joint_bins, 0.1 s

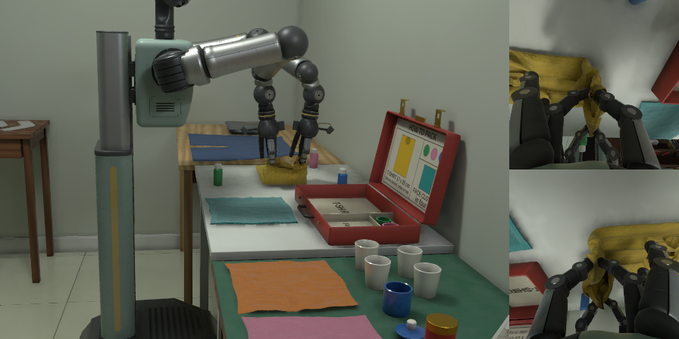R joints 107 13 -109 120 -70 -1 110, 422 -21 880, 14 0 -99, 8 100 1, 2, tips 0 -9 145, 23 80 144, 0 11 146, -23 78 145. L joints 107 -1 -119 77 -67 30 -106, 534 -25 881, -13 0 -99, -6 -100 1, 0, tips 0 6 145, 23 -86 142, 0 -12 146, -23 -80 144. Torso joints 679. Base. Camera -22 -1912 1312, 19 95 -24, 98 -19 3

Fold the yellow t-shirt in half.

134 120 126 123 133 134 131 0 128 128 128 128 128 128 128 128 128 128 128 128 131 135 128 134 127 128 127 0 128 128 128 128 128 128 128 128 128 128 128 128 127 128 128 128
